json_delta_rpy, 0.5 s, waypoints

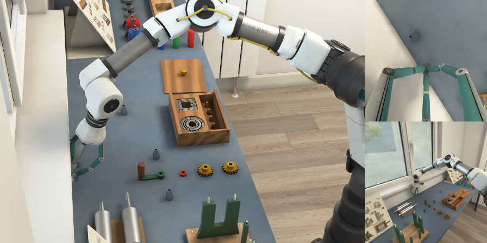R 722 -489 63, 30 -16 -94, -8 98 -19, 10, tips 0 -10 199, 9 5 198, -12 7 199. Base. Camera 1166 669 1287, -44 -62 -64, -83 56 3

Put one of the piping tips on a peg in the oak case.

{"arm": {"position": {"x": -120.1, "y": 14.3, "z": 47.5}, "rotation": {"roll": 0.8, "pitch": 2.7, "yaw": 15.1}, "grip": 0.00, "thumb": {"thumb_x": 0.0, "thumb_y": 9.8, "thumb_z": -3.4}, "index": {"index_x": -10.2, "index_y": -5.5, "index_z": -3.9}, "middle": {"middle_x": 12.2, "middle_y": -8.7, "middle_z": -5.0}}, "base": {"forward": 0.0, "left": 0.1, "turn_left": 0.0}}
